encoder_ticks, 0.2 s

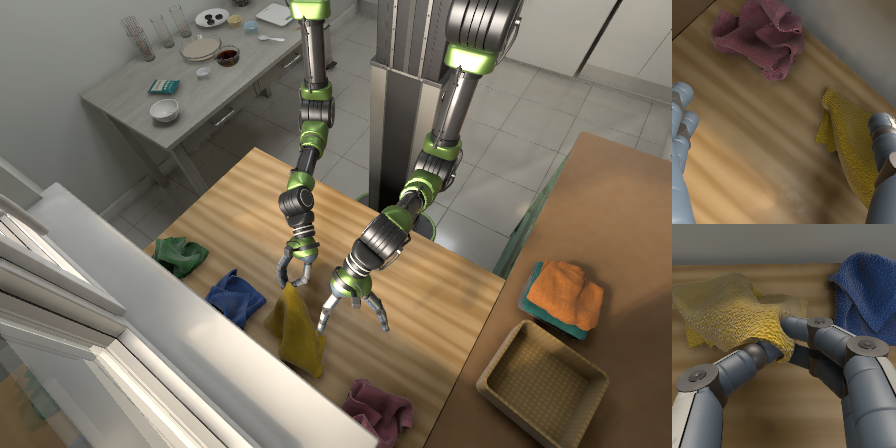R joints -26 5 89 32 -40 77, 626 34 924, 79 2 -61, 6 -100 4, 0, tips 0 -6 142, 12 6 144, -12 6 144. L joints 4 8 109 20 -68 111, 639 264 1019, 47 32 -82, 59 -81 2, 126, tips 0 75 145, 12 -74 146, -12 -74 146. Torso joints 708. Base. Camera 820 407 1833, -40 -35 -85, -57 82 -7
1756,2101,3063,2418,1588,2921,0,0,-6,142,12,6,144,-12,6,144,2092,2137,3286,2279,1270,3310,126,0,75,145,12,-74,146,-12,-74,146,708,0,0,2048

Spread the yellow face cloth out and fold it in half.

1766,2059,3142,2411,1527,2930,0,0,6,135,12,-6,139,-12,-4,139,2089,2136,3295,2269,1251,3348,126,0,75,145,12,-73,146,-12,-73,146,708,0,0,2048
